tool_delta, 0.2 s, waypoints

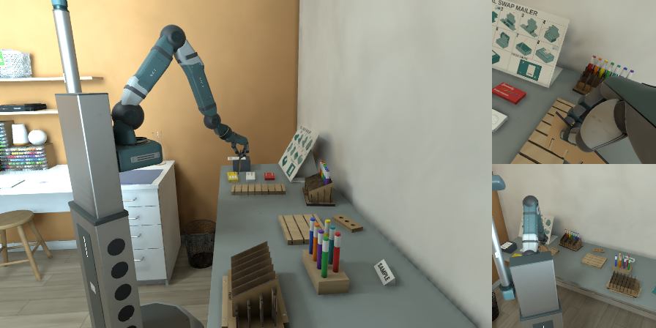R -35 326 1426, 1 89 46, 100 0 -1, 0, tips 15 39 124, 21 54 125, 5 53 125. Base. Camera 534, -1 26 97, 100 2 0

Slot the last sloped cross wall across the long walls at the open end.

R448522464493499514501t501512496i499493497m500495498 B500500500
